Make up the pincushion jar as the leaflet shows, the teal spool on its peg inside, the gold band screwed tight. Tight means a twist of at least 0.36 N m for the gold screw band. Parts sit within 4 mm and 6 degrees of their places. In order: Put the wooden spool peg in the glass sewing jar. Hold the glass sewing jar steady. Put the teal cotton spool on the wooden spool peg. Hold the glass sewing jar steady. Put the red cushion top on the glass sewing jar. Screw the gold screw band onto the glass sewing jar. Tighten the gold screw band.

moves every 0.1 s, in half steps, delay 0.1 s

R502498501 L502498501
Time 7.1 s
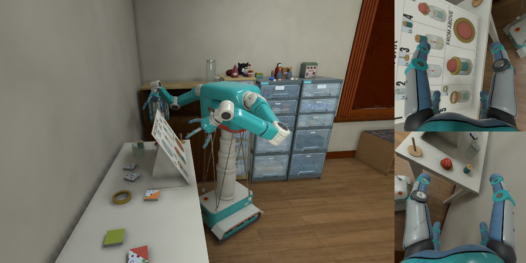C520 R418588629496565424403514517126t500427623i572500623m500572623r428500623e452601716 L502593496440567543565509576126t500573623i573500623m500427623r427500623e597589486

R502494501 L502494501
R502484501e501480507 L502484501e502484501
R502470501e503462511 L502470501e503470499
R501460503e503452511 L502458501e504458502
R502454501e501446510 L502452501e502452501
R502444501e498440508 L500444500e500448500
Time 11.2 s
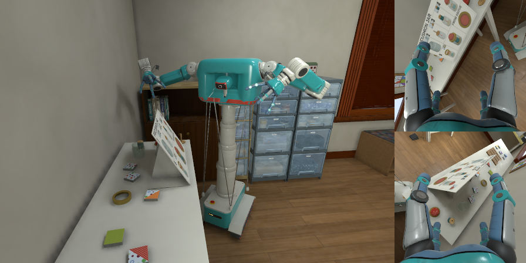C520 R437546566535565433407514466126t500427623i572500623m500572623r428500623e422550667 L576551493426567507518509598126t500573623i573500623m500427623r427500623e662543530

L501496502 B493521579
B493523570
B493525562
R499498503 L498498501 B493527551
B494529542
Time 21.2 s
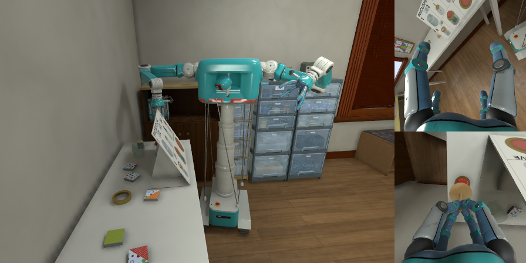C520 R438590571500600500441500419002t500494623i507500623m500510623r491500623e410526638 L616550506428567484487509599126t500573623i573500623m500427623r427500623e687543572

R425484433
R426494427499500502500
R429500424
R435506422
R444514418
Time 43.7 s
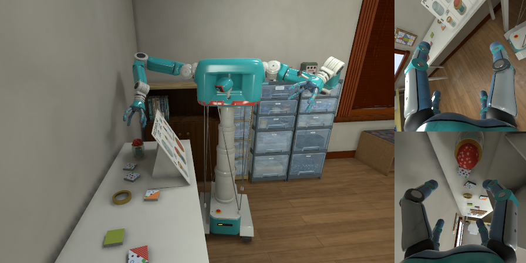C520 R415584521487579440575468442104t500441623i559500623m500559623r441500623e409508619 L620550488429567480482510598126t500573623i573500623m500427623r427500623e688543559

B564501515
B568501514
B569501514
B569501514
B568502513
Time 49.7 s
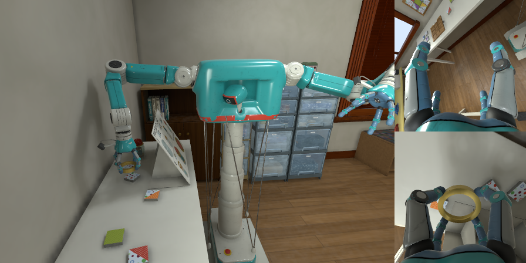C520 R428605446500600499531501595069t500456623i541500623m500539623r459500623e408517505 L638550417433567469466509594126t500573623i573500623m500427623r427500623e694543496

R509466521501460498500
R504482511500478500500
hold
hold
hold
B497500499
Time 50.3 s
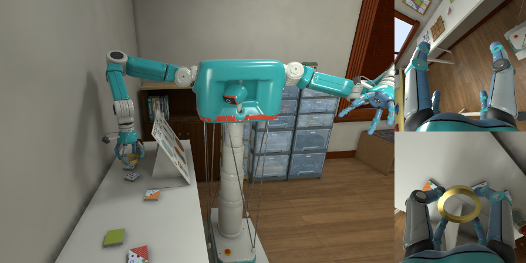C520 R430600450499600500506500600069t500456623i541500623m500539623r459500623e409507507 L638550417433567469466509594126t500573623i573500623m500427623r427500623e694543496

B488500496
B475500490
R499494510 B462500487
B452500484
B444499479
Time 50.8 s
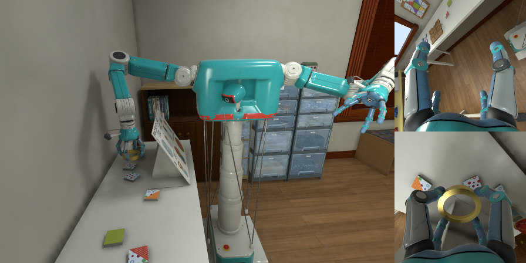C520 R428600462499600500509500600069t500456623i541500623m500539623r459500623e409507521 L635551425432567471468509594126t500573623i573500623m500427623r427500623e693543503

R499498502 B439499475
L499498502 B438499472
B440499471
B444499471
B451499472
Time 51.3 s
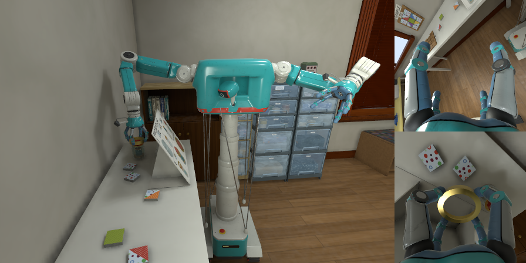C520 R423599503499600500515500599069t500456623i541500623m500539623r459500623e408507562 L628550452430567475474509596126t500573623i573500623m500427623r427500623e690543526

B462498475
B475498479
B488499481
R500500493 L500500493
hold
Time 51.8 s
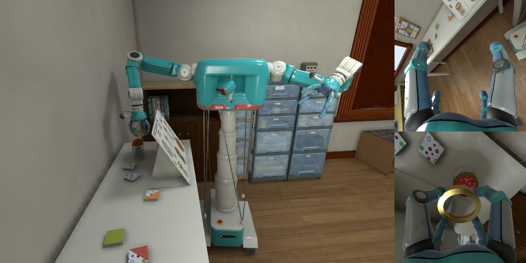C520 R420599528499600500520501598069t500456623i541500623m500539623r459500623e408507587 L622550466429567478479510597126t500573623i573500623m500427623r427500623e688543536

L503498502
hold
hold
hold
hold
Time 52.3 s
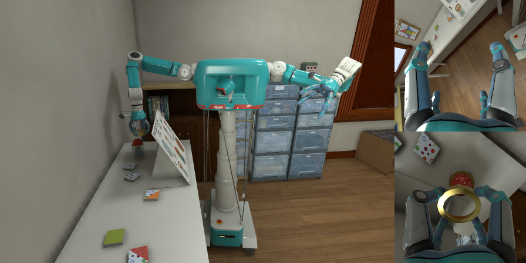C520 R419599529499600500521500598069t500456623i541500623m500539623r459500623e408507589 L621550465429567479480509598126t500573623i573500623m500427623r427500623e688543535

hold
hold
R490506501495500504500
R483516501489500510500t500520496i470501491m501472491r530501491
R483532504487500513500t500530490i457501481m501459481r543501481
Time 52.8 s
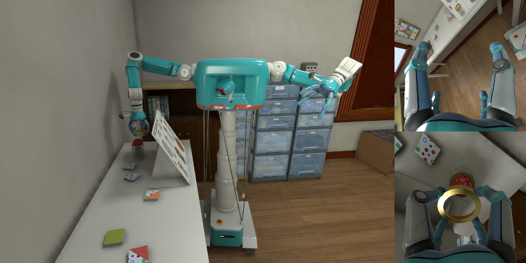C520 R418600528498600499521502598069t500456623i541500623m500539623r459500623e408507589 L621550465429567479480509598126t500573623i573500623m500427623r427500623e688543535

R488544504487500513500t500531490i456501480m501458480r544501480
R496548502489500510500m501458479r544501480
R502542501494500506500t500531490
R502530501r543501480
R499520502499500502500
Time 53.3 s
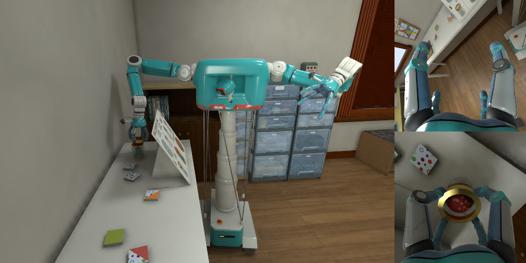C520 R416611528489599489521513597068t500457623i541500623m500538623r460500623e406513589 L621550465429567479480509598126t500573623i573500623m500427623r427500623e688543535

R497510501
R497504498
R495504497501500498500
R492500495503500495500
R493498496508500491500
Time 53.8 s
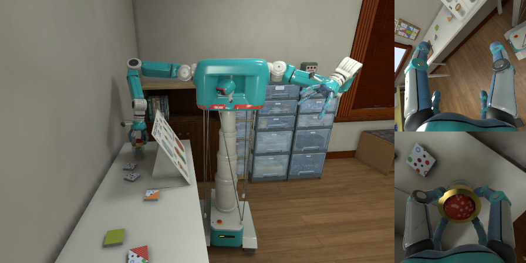C520 R415615528488599489521513597068t500457623i541500623m500538623r460500623e406517589 L621550465429567479480509598126t500573623i573500623m500427623r427500623e688543535

R495498497512500489500
R497500498513500487500
R497500498513500487500
hold
hold
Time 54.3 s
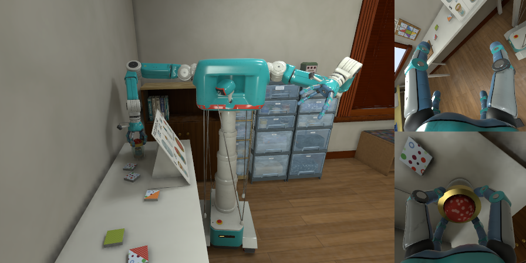C520 R414615527499600499521501598068t500457623i541500623m500538623r460500623e406520587 L621550465429567479480509598126t500573623i573500623m500427623r427500623e688543535

R501498503500500500500
hold
hold
R500502500500506500500
R500508500500514500500i456501480m501458480r544501480
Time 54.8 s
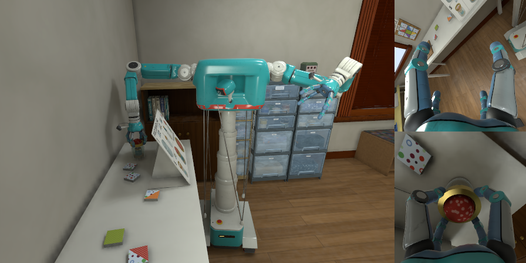C520 R414615527500600500521500598068t500457623i541500623m500538623r460500623e406521587 L621550465429567479480509598126t500573623i573500623m500427623r427500623e688543535

R502510501500532500500
R502512501500550500500
R500512500500570500500i456501480m501458480r543501480
R500512500500586500500i456501480m501458480r543501481
R500512500500594500500i456501480m501458480r543501481
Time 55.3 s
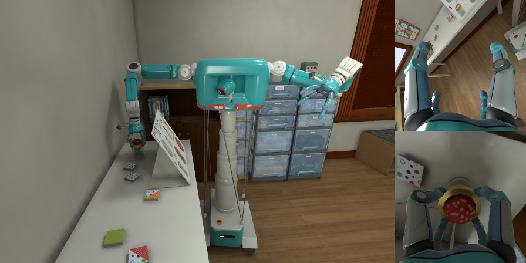C520 R414617527500600500555500583068t500457623i541500623m500539622r460500623e406523587 L621550465429567479480509598126t500573623i573500623m500427623r427500623e688543535

R500510500500596500500i456501480m501458480r543501481
R500510500500594500500i456501480m501458480r543501481
R498512499501594498500i456501480m501458480r543501481
R498510499501596498500i456501480m501458480r543501481
R498510499500596500500i456501480m501458480r543501481
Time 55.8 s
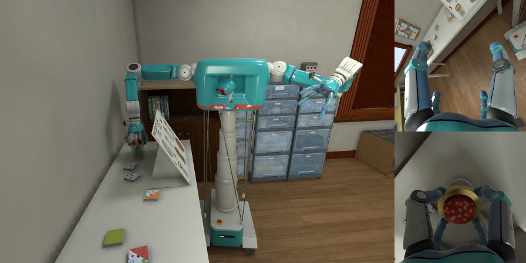C520 R414617526500600500599500512068t500457623i541500623m500538622r460500623e406524587 L621550465429567479480509598126t500573623i573500623m500427623r427500623e688543535

R498510499500596500500i456501480m501458480r543501481
R498512499500596500500i456502480m501458480r543502481
R496512500500594500500i456502480m501458480r543502481
R496510500500594500500i456502480m501458480r543502481
R496510500501596498500i456502480m501458480r543502481
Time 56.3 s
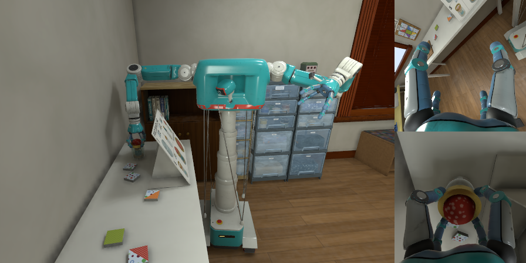C520 R414617526500600499573500432068t500457623i541500623m500538622r460500623e406525587 L621550465429567479480509598126t500573623i573500623m500427623r427500623e688543535

R496510500501596498500i456502480m501458480r543502481
R496510502500596500500i456502480m501458480r543502481
R496510502500596500500i456502480m501458480r543502481
R496510502500594500500i456502480m501458480r543502481
R496510502500594500500i456502480m501458480r543502481
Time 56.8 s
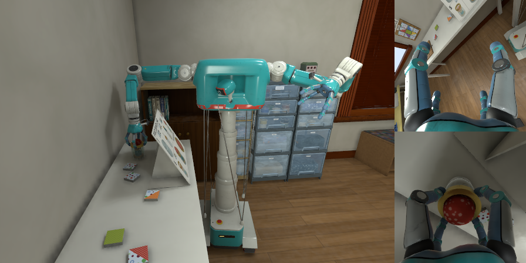C520 R414617526500600500494500400068t500457623i541500623m500538622r460500623e406526588 L621550465429567479480509598126t500573623i573500623m500427623r427500623e688543535

R495512504500596500500i456502480m502458480r543502481
R495510504500596500500i456502480m502458480r543502481
R497510505500596500500i456502480m502458480r543502481
R497512505500596500500i456502480m502458480r543502481
R497512505500596500500i456502480m502458480r543502481
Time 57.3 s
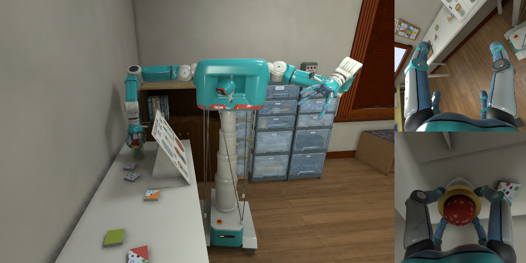C520 R413617526500600499419499441068t500457623i541500623m500538622r460500623e406527589 L621550465429567479480509598126t500573623i573500623m500427623r427500623e688543535

R497512505500596500500i456502480m502458480r543502481
R497512505500594500500i456502480m502458480r543502481
R500512504500594500500i456502480m502458480r543502481
R500512504500596500500i456502480m502458480r543502481
R500510504500596500500i456502480m502458480r543502481
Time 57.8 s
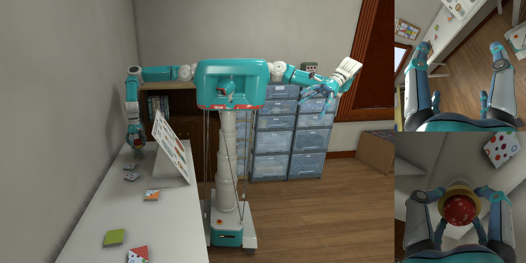C520 R413618527500600499403500524068t500457623i541500623m500538622r460500623e406528590 L621550465429567479480509598126t500573623i573500623m500427623r427500623e688543535

R500512504500596500500i456502480m502458480r543502481
R500512504500586500500i456502480m502458480r543502481
R500510504501552498500i456502480m502458480r543502481
R500510504501520498500i456502480m502458480r543502481
Ri456502480m502458480r543502481
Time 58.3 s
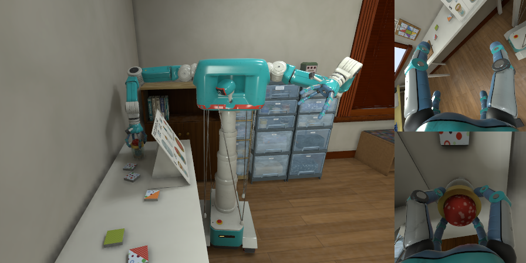C520 R414618527500600500444500583068t500457623i541500623m500538622r460500623e406529590 L621550465429567479480509598126t500573623i573500623m500427623r427500623e688543535

Ri456502480m502458480r543502481
R499500502t500522494i467502489m501468489r533502489
R499502502t500507499i490501498m500490498r510501498
R499504502t500499500i501500500m500501500r499500500
R501502503t500498500i502500500m500502500r498500500
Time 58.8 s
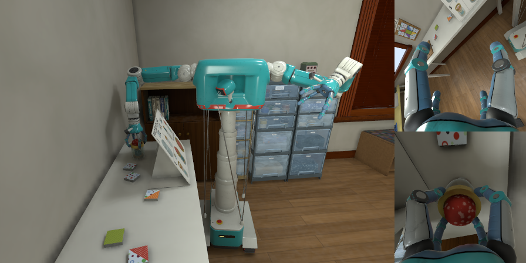C520 R414618527500600500446500584069t500457623i541500623m500539623r459500623e406529590 L621550465429567479480509598126t500573623i573500623m500427623r427500623e688543535

R501500503500492500500t500497500i503500500m500503500r497500500
R499500502500470500500t500496500i504500500m500504500r496500500
R499498502500444500500t500496500i505500500m500507500r495500500
R499496502500420500500
R498496499500406500500t500500501i502500500
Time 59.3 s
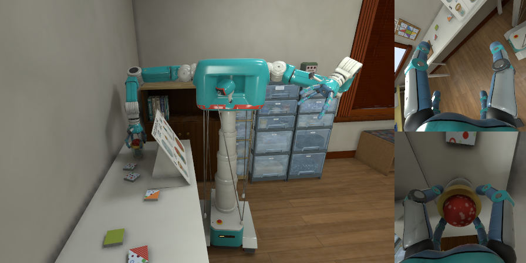C520 R414618527500600500429500570079t500451623i546500623m500544623r454500623e406529590 L621550465429567479480509598126t500573623i573500623m500427623r427500623e688543535

R498498499500400500500
R498498499500398500500t500501500
R498498499500398500500
R498498499500398500500
R500498500500398500500
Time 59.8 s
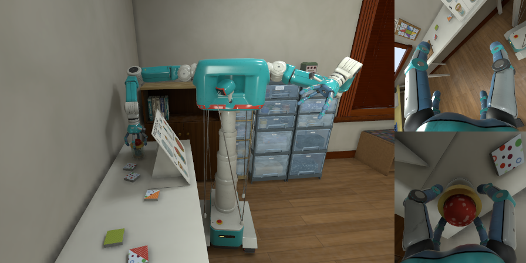C520 R413618527500600500401500486083t500451623i548500623m500548623r452500623e406528590 L621550465429567479480509598126t500573623i573500623m500427623r427500623e688543535

R500498500500398500500
R501498498500398500500
R501496498500398500500
R501496498501398498500
R503498499501398498500
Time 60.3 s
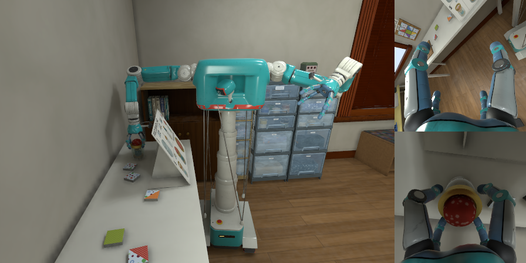C520 R413618526500600500454500411083t500451623i548500623m500548623r452500623e406527589 L621550465429567479480509598126t500573623i573500623m500427623r427500623e688543535

R503500499500398500500
R502498501500398500500
R502496501500400500500
R503498502498398499500
R503498502500398500500
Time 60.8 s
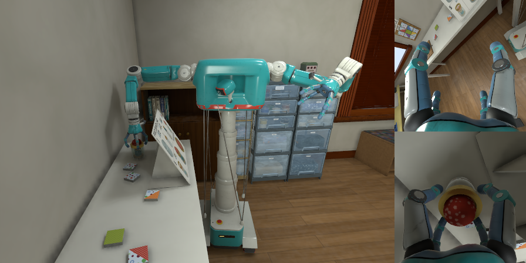C520 R414618526500600500545500411083t500451623i548500623m500548623r452500623e406527588 L621550465429567479480509598126t500573623i573500623m500427623r427500623e688543535

R502498504500408500500
R502498501500444500500
hold
hold
Rt500501500i499500500m500498500r501500500
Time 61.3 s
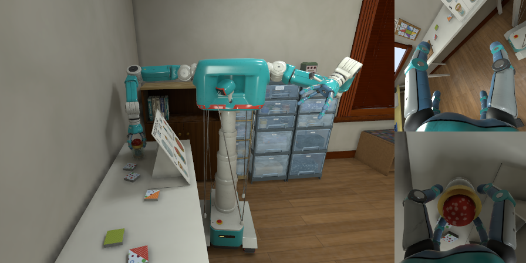C520 R414618526500600500589500454083t500451623i548500623m500548623r452500623e406526588 L621550465429567479480509598126t500573623i573500623m500427623r427500623e688543535

R499496502500502500500t500509500i490500500m500494500r510500500
R499496502500506500500t500511500i489500500r511500500
R499496502500510500500t500505500i495500500m500495500r505500500
R500498500500512500500t500498500i501500500m500495501r499500500
R500504500500518500500t500507499i490500499m500490500r510500499
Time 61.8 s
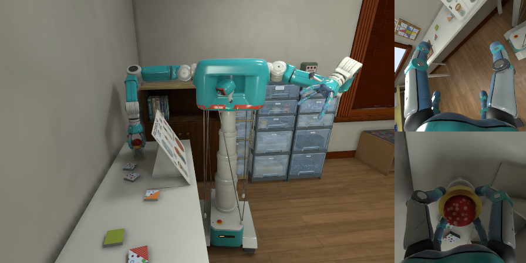C520 R414618526500600500587500451073t500457623i544500623m500543623r458500623e406526588 L621550465429567479480509598126t500573623i573500623m500427623r427500623e688543535

R500510500500524500500t500521496i472500493m500474494r528500493
R499512502500536500500t500532490i457500483m500461484r542500483
R499516502500554500500t500534488i455500480m500458481r543500480
R499522502500570500500m500460482
R498524503501584498500m500459481
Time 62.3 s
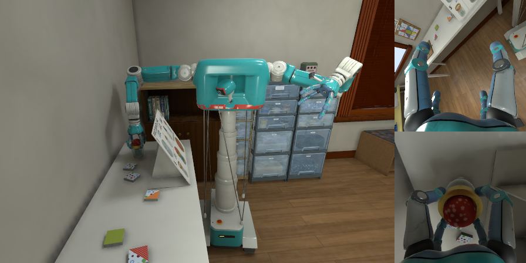C520 R414618526499600500569500427068t500458623i543500622m500539622r461500622e406528588 L621550465429567479480509598126t500573623i573500623m500427623r427500623e688543535

R498526503499592497500
R498528503498594499500m500459482
R498528503500594500500
R498528503501592498500
R498530503499592497500
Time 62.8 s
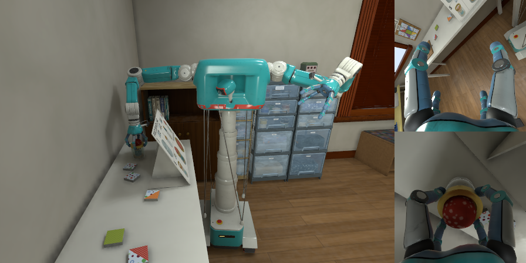C520 R414619526499600500494500400068t500457623i542500622m500539622r461500622e406530588 L621550465429567479480509598126t500573623i573500623m500427623r427500623e688543535

R498530503498594499500
R497530505500594500500
R497528505500594500500
R497530505500594500500
R499530506500594500500
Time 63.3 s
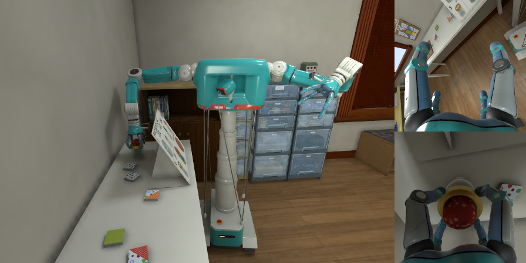C520 R413619526500600500421500439068t500457623i542500622m500539622r461500622e406531590 L621550465429567479480509598126t500573623i573500623m500427623r427500623e688543535

R497530505500580500500
R498530503500560500500
R498530503502546501500
R498530503502540501500
R497530505500540500500
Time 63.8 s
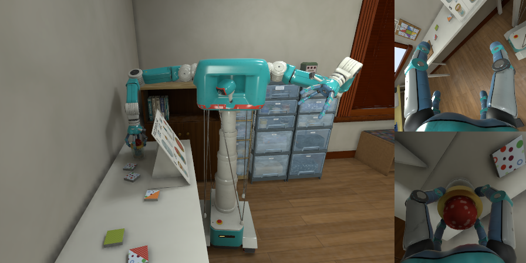C520 R414619526500600499400500499068t500457622i542500622m500539622r461500622e406533591 L621550466429567479480509598126t500573623i573500623m500427623r427500623e688543535

R497530505500542500500
R497530505503536499500
R497530505503526499500
R499530506502520501500
R496502500500496500500
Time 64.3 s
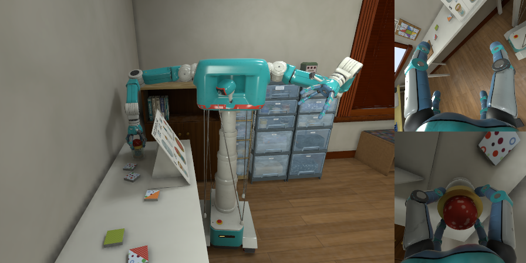C520 R414619526500600499404500528068t500458622i542500622m500539622r461500622e406534591 L621550465429567479480509598126t500573623i573500623m500427623r427500623e688543535

hold
hold
hold
R500504500
Rt500522495i469500491m500471491r529500491
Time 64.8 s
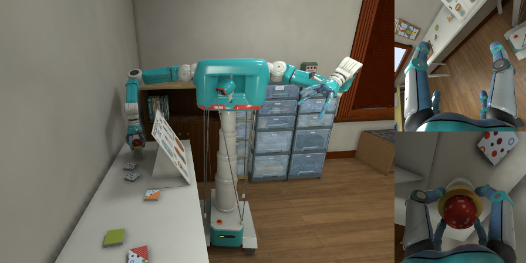C520 R413619526500600499403500526068t500458622i543500622m500539622r461500622e406533591 L621550465429567479480509598126t500573623i573500623m500427623r427500623e688543535

R500502500t500505499i492500499m500493499r508500499
Rt500499500i501500500m500501500r499500500
R500500500t500498500i502500500m500502500r498500500
R500494500t500497500i503500500m500503500r498500500
R500472500t500496500i504500500m500506500r494500500
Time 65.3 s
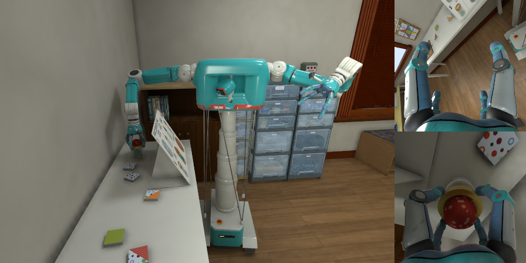C520 R413619526500600499403500526073t500455622i545500622m500542622r458500622e406533591 L621550465429567479480509598126t500573623i573500623m500427623r427500623e688543535

R499448497499498502500t500492500i508500500m500510500r489500500
R497424493497490505500t500495501i505500501r491500501
R496412488493480512500
R494412480485472524500m500502500r499500500
R493420477479468534500
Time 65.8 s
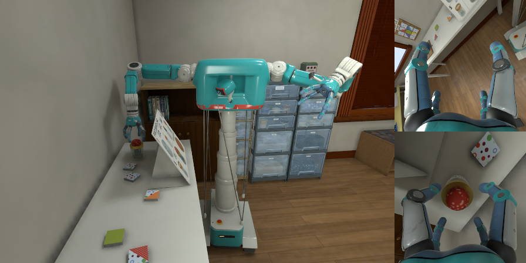C520 R412604524496600496402496519090t500448623i552500623m500551623r448500623e406519592 L621550465429567479480509598126t500573623i573500623m500427623r427500623e688543535

R495428478476468539500
R497434479477470540500
R495434478482470540500
R495434478486472538500
R493444481492476528500
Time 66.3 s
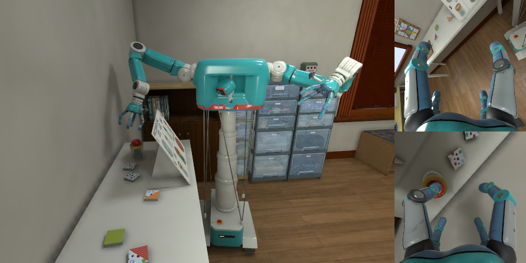C520 R410585517465589472408462495090t500448623i552500623m500552623r449500623e413492587 L621550465429567479480509598126t500573623i573500623m500427623r427500623e688543535

R494458487498482518500
R495476492
R498492499501498503500
R499498502
hold
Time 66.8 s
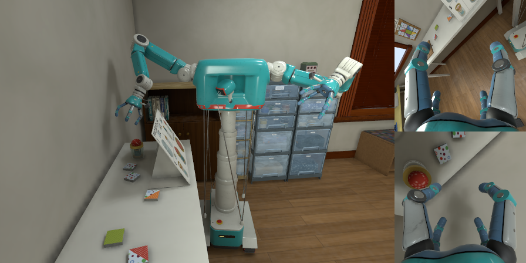C520 R408575514456582464416448484090t500448623i552500623m500552623r449500623e418484586 L621550465429567479480509598126t500573623i573500623m500427623r427500623e688543535

hold
hold
hold
hold
hold
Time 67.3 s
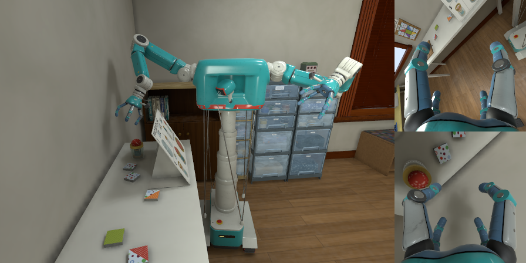C520 R408575514456582464416448484090t500448623i552500623m500552623r449500623e418484586 L621550465429567479480509598126t500573623i573500623m500427623r427500623e688543535

hold
hold
hold
hold
hold
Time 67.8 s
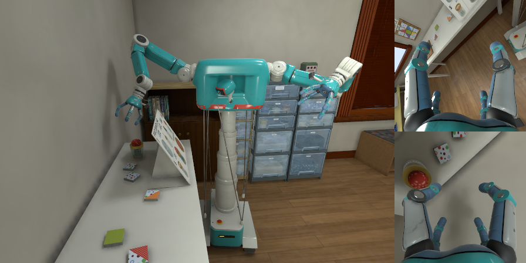C520 R408575514456582464416448484090t500448623i552500623m500552623r449500623e418484586 L621550465429567479480509598126t500573623i573500623m500427623r427500623e688543535

done
